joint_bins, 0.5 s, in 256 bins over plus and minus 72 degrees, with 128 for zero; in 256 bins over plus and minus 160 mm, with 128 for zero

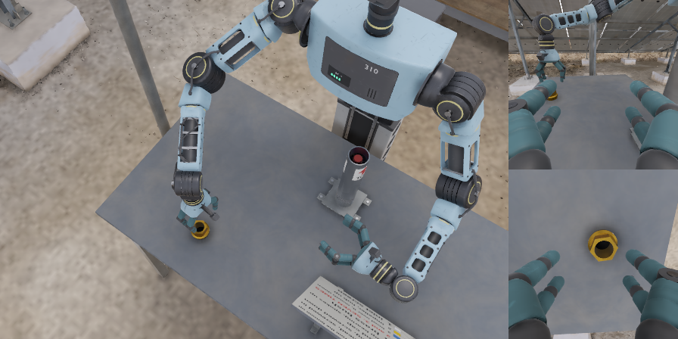R joints 58 33 -77 67 67 -76 38, 540 -223 109, -1 0 -100, 100 -8 -1, 76, tips 18 -46 131, 19 46 131, -19 46 131, -19 -46 131. L joints 7 26 -7 74 115 -98 -11, 394 152 212, -13 -99 0, -99 13 0, 85, tips 18 50 131, 19 -51 131, -19 -51 131, -19 50 131. Torso joints 851. Base. Camera 861 264 1477, -35 -29 -89, -59 81 -3

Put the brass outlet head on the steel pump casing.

126 118 127 109 127 134 111 175 128 128 128 128 128 128 128 128 128 128 128 128 128 128 128 128 128 128 128 194 128 128 128 128 128 128 128 128 128 128 128 128 128 128 128 128
